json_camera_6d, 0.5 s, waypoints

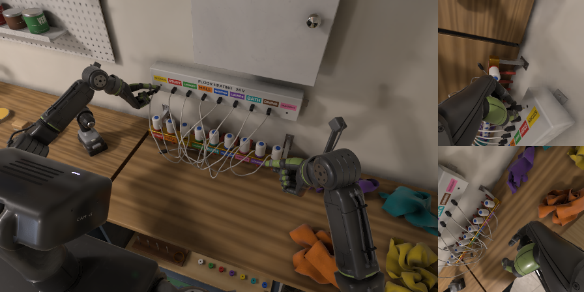R 139 54 737, -74 -9 67, 59 41 70, 16, tips 15 25 124, 15 69 125, 6 43 74, -10 40 66, -22 39 59. L -243 -205 1072, 84 -30 45, 12 -72 -69, 3, tips 11 -31 125, 17 -53 126, 6 -45 63, -10 -43 57, -22 -42 51. Base. Camera 875, 1 -70 -72
{"right": {"position": [0.139, 0.054, 0.737], "rotation": [0.337, -0.908, 0.251, 0.587, 0.411, 0.698], "gripper": 0.016, "thumb": [0.015, 0.025, 0.124], "index": [0.015, 0.069, 0.125], "middle": [0.006, 0.043, 0.074], "ring": [-0.010, 0.040, 0.066], "little": [-0.022, 0.039, 0.059]}, "left": {"position": [-0.243, -0.205, 1.072], "rotation": [-0.530, -0.630, 0.568, 0.117, -0.717, -0.687], "gripper": 0.003, "thumb": [0.011, -0.031, 0.125], "index": [0.017, -0.053, 0.126], "middle": [0.006, -0.045, 0.063], "ring": [-0.010, -0.043, 0.057], "little": [-0.022, -0.042, 0.051]}, "base": [0.000, 0.000, 0.000]}

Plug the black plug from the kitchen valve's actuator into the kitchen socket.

{"right": {"position": [0.139, 0.054, 0.737], "rotation": [0.337, -0.907, 0.251, 0.586, 0.411, 0.698], "gripper": 0.016, "thumb": [0.014, 0.025, 0.124], "index": [0.015, 0.069, 0.125], "middle": [0.006, 0.043, 0.074], "ring": [-0.010, 0.040, 0.066], "little": [-0.021, 0.039, 0.059]}, "left": {"position": [-0.241, -0.210, 1.081], "rotation": [-0.532, -0.628, 0.568, 0.118, -0.719, -0.685], "gripper": 0.000, "thumb": [0.016, -0.049, 0.120], "index": [0.019, -0.042, 0.122], "middle": [0.006, -0.045, 0.064], "ring": [-0.010, -0.043, 0.057], "little": [-0.022, -0.042, 0.051]}, "base": [0.000, 0.000, -0.001]}
